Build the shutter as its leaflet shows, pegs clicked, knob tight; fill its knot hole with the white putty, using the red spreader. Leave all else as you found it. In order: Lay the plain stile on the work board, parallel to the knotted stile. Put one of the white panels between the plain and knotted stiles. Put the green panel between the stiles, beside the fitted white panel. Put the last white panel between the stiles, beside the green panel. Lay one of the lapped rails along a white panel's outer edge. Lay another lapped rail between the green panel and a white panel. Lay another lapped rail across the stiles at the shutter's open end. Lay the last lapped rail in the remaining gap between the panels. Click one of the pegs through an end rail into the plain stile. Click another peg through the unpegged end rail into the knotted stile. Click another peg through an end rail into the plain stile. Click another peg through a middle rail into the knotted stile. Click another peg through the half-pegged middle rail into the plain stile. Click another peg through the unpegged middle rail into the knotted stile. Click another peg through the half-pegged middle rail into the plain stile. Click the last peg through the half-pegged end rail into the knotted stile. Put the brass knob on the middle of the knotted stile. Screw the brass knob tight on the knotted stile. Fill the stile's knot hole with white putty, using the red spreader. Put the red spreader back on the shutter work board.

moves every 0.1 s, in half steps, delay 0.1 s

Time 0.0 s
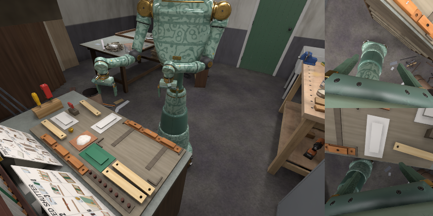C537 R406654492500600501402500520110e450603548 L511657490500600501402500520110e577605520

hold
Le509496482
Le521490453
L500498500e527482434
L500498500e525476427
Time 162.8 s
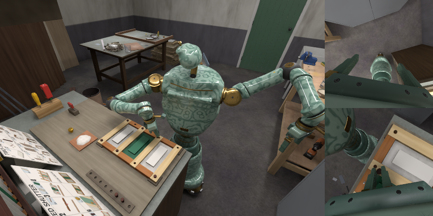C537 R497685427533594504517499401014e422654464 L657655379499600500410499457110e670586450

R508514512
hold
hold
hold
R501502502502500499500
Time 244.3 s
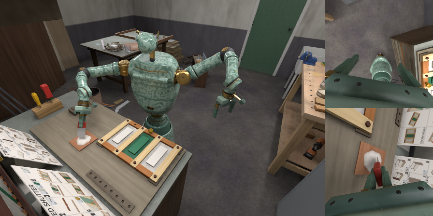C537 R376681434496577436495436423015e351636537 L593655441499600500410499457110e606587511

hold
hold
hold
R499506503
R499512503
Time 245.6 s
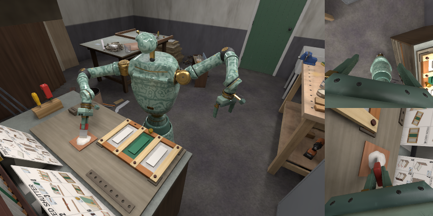C537 R377685437495576435495435425015e351638540 L593655441499600500410499457110e606587511

R501500523
R501496523
R502490518
R501486510
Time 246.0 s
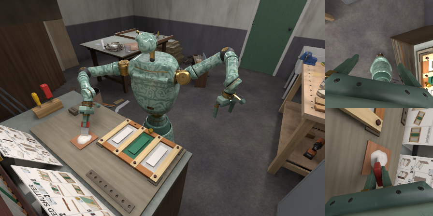C537 R377685442495577436495436424015e350638543 L593655441499600500410499457110e606587511

hold
hold
hold
R505486503500498500500e500488500
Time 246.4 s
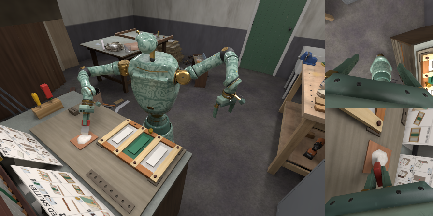C537 R377684443495577436495436423015e350637544 L593655441499600500410499457110e606587511

R516476505500496500500
R544474511500486500500
R573474516500474500500
R598480523500462500500
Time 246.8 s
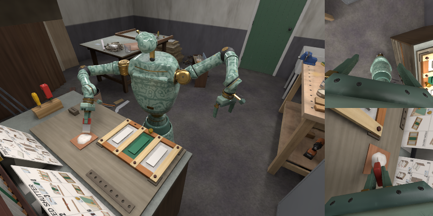C537 R382680445498577436499436423015e350635544 L593655441499600500410499457110e606586511

R614486528500452500500
R621492530499446498500
R624496531499444498500
R622500532500444500500
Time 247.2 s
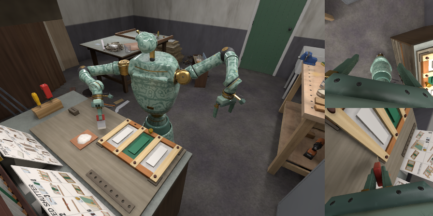C537 R405676450519577439525436427015e350635541 L593655441499600500410499457110e606586511

R620504533502444499500e511502450
R620506535501446497500e520502439
R618506533499448498500
R602510530500458500500
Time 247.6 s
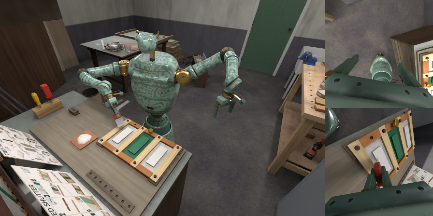C537 R435677458545577454555436446015e355636526 L593655441499600500410499457110e606586511

R586514525500470500500
R558516517499484498500
R530516509499494498500
R512510505
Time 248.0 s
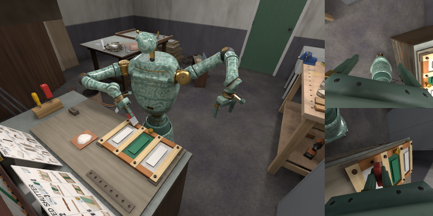C537 R451680462553577464564436457015e359639517 L594655441499600500410499457110e606586511

hold
hold
R498506501501500502500
R496514499
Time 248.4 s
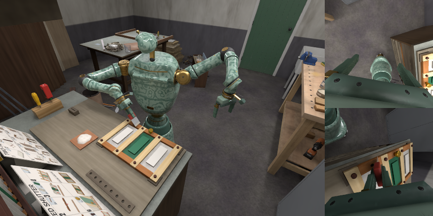C537 R453682462553577464564436458015e359640516 L593655441499600500410499457110e606586511

R494518502501502502500
R493516504
R486510509
R479508513
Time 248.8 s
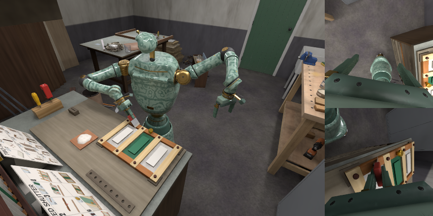C537 R452684462554576463563435458015e359642518 L594655441499600500410499457110e606586511

R477508514
R478508516
R478506516
R478506516
